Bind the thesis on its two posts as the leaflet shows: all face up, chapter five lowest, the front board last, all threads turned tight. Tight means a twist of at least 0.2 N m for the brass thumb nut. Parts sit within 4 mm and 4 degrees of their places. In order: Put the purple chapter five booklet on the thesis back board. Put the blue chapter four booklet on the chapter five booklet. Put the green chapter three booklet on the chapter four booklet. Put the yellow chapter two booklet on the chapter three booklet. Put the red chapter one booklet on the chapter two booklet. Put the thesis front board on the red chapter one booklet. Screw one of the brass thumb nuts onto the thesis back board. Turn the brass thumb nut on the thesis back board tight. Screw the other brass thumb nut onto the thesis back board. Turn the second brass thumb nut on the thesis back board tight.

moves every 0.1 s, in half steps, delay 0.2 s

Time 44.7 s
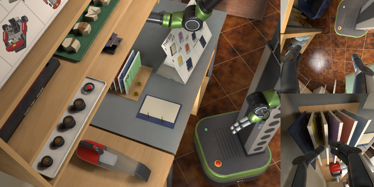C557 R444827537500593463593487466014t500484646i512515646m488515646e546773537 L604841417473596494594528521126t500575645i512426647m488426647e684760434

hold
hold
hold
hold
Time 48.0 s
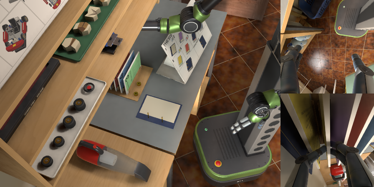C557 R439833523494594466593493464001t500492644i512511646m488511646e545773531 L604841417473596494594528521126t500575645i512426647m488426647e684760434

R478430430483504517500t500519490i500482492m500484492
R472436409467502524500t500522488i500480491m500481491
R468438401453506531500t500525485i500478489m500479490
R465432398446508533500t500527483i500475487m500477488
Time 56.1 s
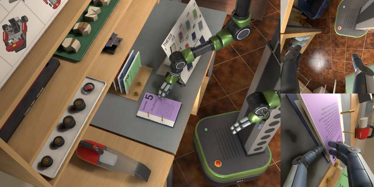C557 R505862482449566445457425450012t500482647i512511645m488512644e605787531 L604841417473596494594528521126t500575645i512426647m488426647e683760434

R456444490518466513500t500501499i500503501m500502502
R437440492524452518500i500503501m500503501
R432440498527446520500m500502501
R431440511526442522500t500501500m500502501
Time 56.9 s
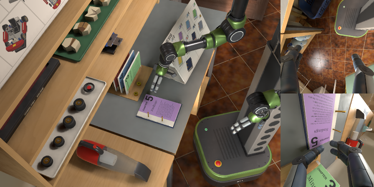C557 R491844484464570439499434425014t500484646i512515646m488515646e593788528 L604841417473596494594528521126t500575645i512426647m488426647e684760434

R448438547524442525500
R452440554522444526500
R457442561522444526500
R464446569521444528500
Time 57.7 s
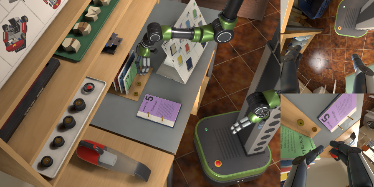C557 R475825502483578439565462434014t500484646i512515646m488515647e581787528 L604841417473596494594528521126t500575645i512426647m488426647e683760434

R450502604536448517500
R439514605542450506500
R435518597543454499500
R451514568532468496500
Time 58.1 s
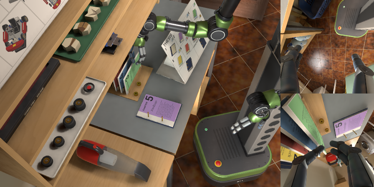C557 R468824519491586449586481453014t500484646i512515646m488515647e571784531 L604841417473596494594528521126t500575645i512426647m488426647e684760434

hold
hold
hold
hold
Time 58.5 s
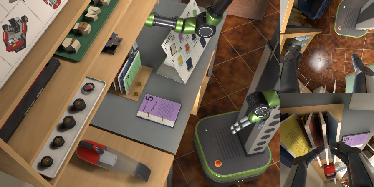C557 R460827530500593463593486466014t500484646i512515646m488515647e562781533 L604841417473596494594528521126t500575645i512426647m488426647e683760434

hold
hold
hold
R488508467
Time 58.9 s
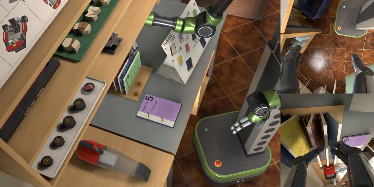C557 R460827530500593464593487466014t500484646i512515646m488515647e562781533 L604841417473596494594528521126t500575645i512426647m488426647e684760434

R476516438
R472524427
R476528438
R485528459
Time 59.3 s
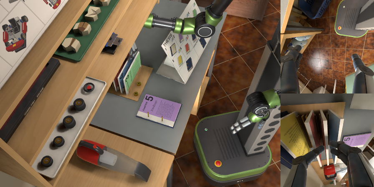C557 R458828524500593464593487466014t500484646i512515646m488515647e560780531 L604841417473596493594528521126t500575645i512426647m488426647e684760434

R492526475
R496518489
Rt500497501
R501512498i500502501
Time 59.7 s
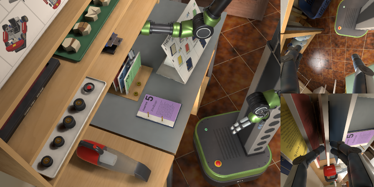C557 R455832517500593464593487466011t500487645i512514646m488515647e558779529 L604841417473596494594528521126t500575645i512426647m488426647e683760434

Rt500495501
R501510498t500494501
Rt500493502i500504501
Rt500500502i500497501m500495500
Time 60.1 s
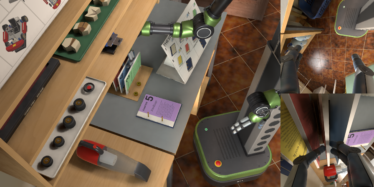C557 R455833517499593464593488466009t500488644i512513646m488515647e558780529 L604841417473596494594528521126t500575645i512426647m488426647e684760434

Rt500501502
Rt500502501i500496500m500495500
Rt500497501i500501500m500495500
Rt500509496i500490496m500491496
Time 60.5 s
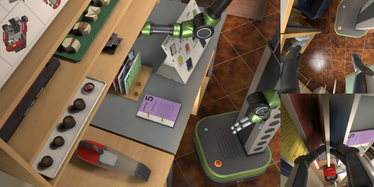C557 R455833517499593464593488466005t500490645i512512647m488512647e558780529 L604841417473596494594528521126t500575645i512426647m488426647e684760434

Rt500520489i500481491m500483491
Rt500528482i500475487m500476487
hold
Rt500526484
hold
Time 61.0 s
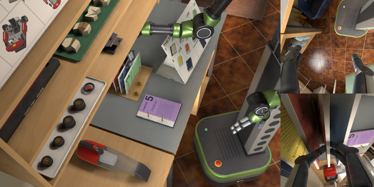C557 R455833517499593464593487466001t500492643i512510646m488510646e558780529 L604841417473596494594528521126t500575645i512426647m488426647e684760434

hold
R500488497505506512500
R499470492511510525500
R493448474509510523500t500523486i500477488m500478488
R487432456503506518500t500518491i500482492m500483492
R478432430486502520500i500483493
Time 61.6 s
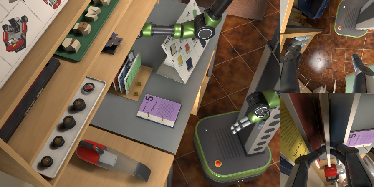C557 R454832516491594467593495463001t500491643i512510646m488510646e563782528 L604841417473596494594528521126t500575645i512426647m488426647e683760434

R475436409470502527500t500520489i500482492m500483492
R469440399456504531500t500523486i500480490m500481490
R466438397449506533500t500526484i500478488m500479489
R461436403448510532500t500527484i500477488m500477488
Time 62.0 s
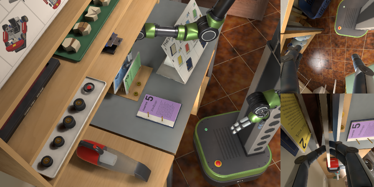C557 R451821504479589459592504461002t500491644i512510646m488510646e564782526 L604841417473596494594528521126t500575645i512426647m488426647e683760434

R457436407446516528500
R455442416445520519500t500526484
R459452424444524511500
R474470437445526501500
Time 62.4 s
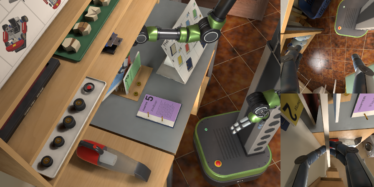C557 R443810487462568437588506453001t500491644i512510646m488510646e565782524 L604841417473596494594528521126t500575645i512426647m488426647e684760434

R495488449446526489500
R524504462449526481500
R547516472451526472500
R570524478453526469500
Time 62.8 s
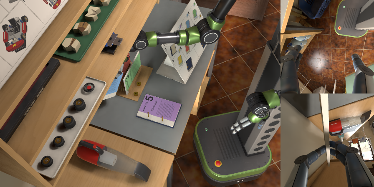C557 R439805476453547425580488442001t500491644i512510646m488510646e565782523 L604841417473596494594528521126t500575645i512426647m488426647e684760434

R584528484454524464500
R595532488455524463500
R601534491458524460500
R607538490461524460500
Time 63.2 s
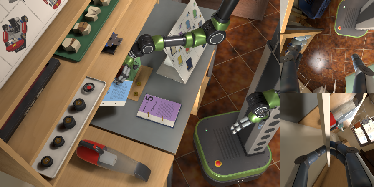C557 R450809472449536422566457438001t500491643i512510646m488510646e576786524 L604841417473596494594528521126t500575645i512426647m488426647e684760434

R613540490461526460500
R617542491461526460500
R620546490461526460500
R623552493462528458500
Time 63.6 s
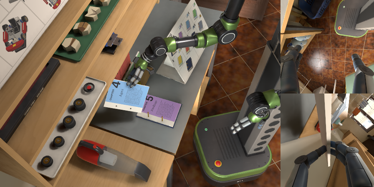C557 R468816471445530422543431443001t500492643i512510646m488510646e592788527 L604841417473596494594528521126t500575645i512426647m488426647e683760434

R623558493464528459500t500525485i500476487m500475486
R621564499468530458500
R612564502472528461500
R580548504482520472500
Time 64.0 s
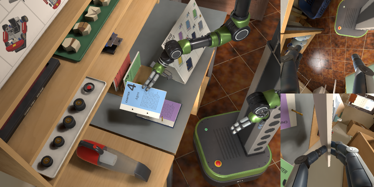C557 R488825470440528426515412454001t500492643i512510646m488511646e608787532 L604841417473596494594528521126t500575645i512426647m488426647e683760434

hold
R514508502
hold
Rt500524486
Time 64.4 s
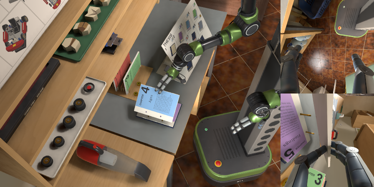C557 R501832471436531430497407462001t500492643i512510646m488511646e614786536 L604841417473596494594528521126t500575645i512426647m488426647e683760434

R500500500
hold
hold
R502512504494500498500
R504526508491502495500
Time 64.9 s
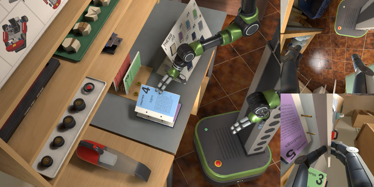C557 R501832471436531430496407462001t500492643i512510646m488511646e614786536 L604841417473596494594528521126t500575645i512426647m488426647e684760434

R504532511492504494500
R504528508494504495500
R505522509
R505516512497502497500
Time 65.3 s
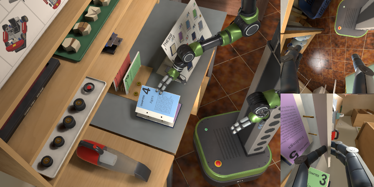C557 R501836472436530429493406466001t500492643i512510646m488511646e615786535 L604841417473596494594528521126t500575645i512426647m488426647e684760434

R507514514
R507512514498502496500
R507514514498502496500
R507516514498504493500
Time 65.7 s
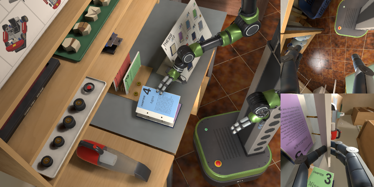C557 R502839474436530430492406467001t500492643i512510646m488510646e615786535 L604841417473596494594528521126t500575645i512426647m488426647e684760434

R505520512506504484500
R504524511516506474500
R502526510524506465500
R502530507528508463500
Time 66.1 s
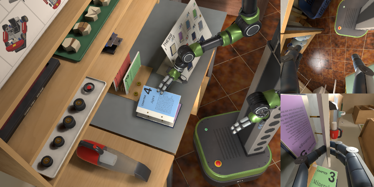C557 R503842476436535431486407467001t500491643i512509646m488510646e615786534 L604841417473596494594528521126t500575645i512426647m488426647e684760434

R501536506528506461500
R500540503526506462500t500527484i500478489m500478488
R499530502520504473500
R498518499i500480490m500481490
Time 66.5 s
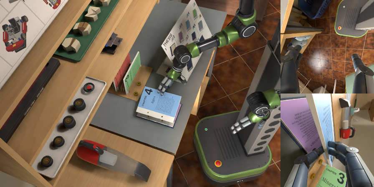C557 R503848477443556440466418454002t500488645i512508644m488507644e607787533 L604841417473596494594528521126t500575645i512426647m488426647e684760434

R498508499506500492500
R500504500t500531481i500481491m500482491
hold
hold
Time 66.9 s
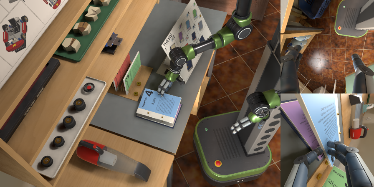C557 R503851478448564444459424450004t500486646i512507644m488507644e604788531 L604841417473596494594528521126t500575645i512426647m488426647e684760434

R500514500
R500524500
R501532498503500497500
R501534498
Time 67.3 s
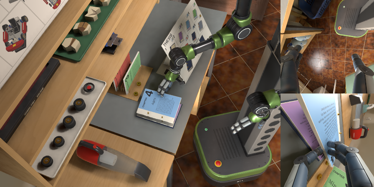C557 R503852478448564444459424450004t500486646i512507644m488507644e604788531 L604841417473596494594528521126t500575645i512426647m488426647e684760434

R500536500t500532480i500482492m500482492
R500532500503500497500
R498524499
hold
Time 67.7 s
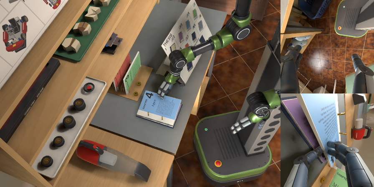C557 R504858478448564444459424451004t500486646i512507644m488507644e603788531 L604841417473596494594528521126t500575645i512426647m488426647e683760434

hold
hold
R498508499t500526485i500487495m500487495
R499510502502500494500t500509496i500496498m500495498
R502508510t500499500i500501500m500501500
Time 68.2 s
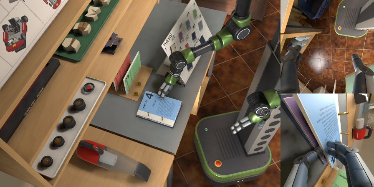C557 R504859478448564444459423450004t500486646i512507644m488507644e603788531 L604841417473596494594528521126t500575645i512426647m488426647e684760434

R507502519t500499500i500503501m500502501
R513496531501500496500t500499500i500503501m500503501
R516490537t500499499i500502500
R513478529
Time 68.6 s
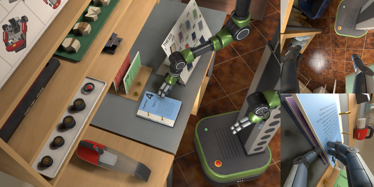C557 R504860480449566445458425450009t500483647i512509645m488509644e604788531 L604841417473596494594528521126t500575645i512426647m488426647e684760434

R506466515502498501500i500502500
R480452499512482507500t500501499i500503501m500503501
R455446489521464515500t500501500i500504502m500504502
R434440489529450521500t500501500m500504502
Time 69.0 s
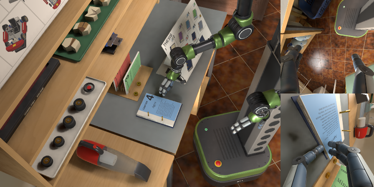C557 R506856484449566444458425449011t500482646i512511644m488510644e606787531 L604841417473596494594528521126t500575645i512426647m488426647e683760434

R429442498529444524500
R429442511528440526500i500502501
R434446523528440526500
R436446533527440527500i500501500m500501500
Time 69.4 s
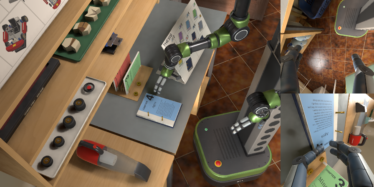C557 R496847483457569441484430430014t500483646i512514646m488514646e597788529 L604841417473596494594528521126t500575645i512426647m488426647e684760434

R441446540525440526500
R445444545524440528500
R448444550525440529500
R454446558525440529500
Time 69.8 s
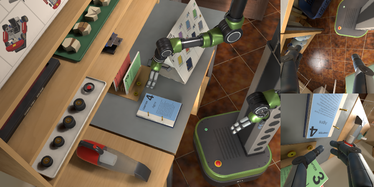C557 R485838488468572438521442421015t500483646i512515646m488515646e590788527 L604841417473596494594528521126t500575645i512426647m488426647e684760434

R461446566527440530500
R469452578530442530500
R476458589531444531500
R479468600531444531500
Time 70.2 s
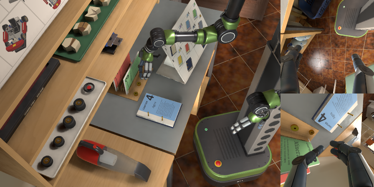C557 R478829497477576439556459428015t500483646i512515646m488515646e585787527 L604841417473596494594528521126t500575645i512426647m488426647e683760434

R481482607531446531500
R476500613534446531500
R469516609534450531500
R473518579525466523500
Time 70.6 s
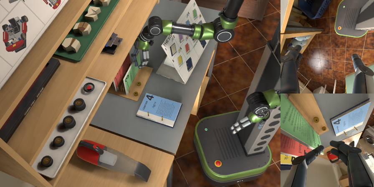C557 R473824514482582446582483446015t500483646i512515646m488515646e583787529 L604841417473596494594528521126t500575645i512426647m488426647e684760434

R484512544514482514500
hold
hold
R503498500
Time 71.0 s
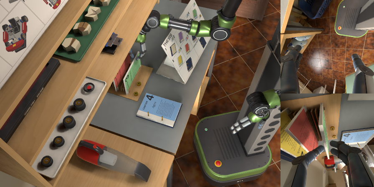C557 R469827526481586454592500461015t500483646i512515646m488515646e581787531 L604841417473596494594528521126t500575645i512426647m488426647e683760434

hold
hold
hold
R486508467
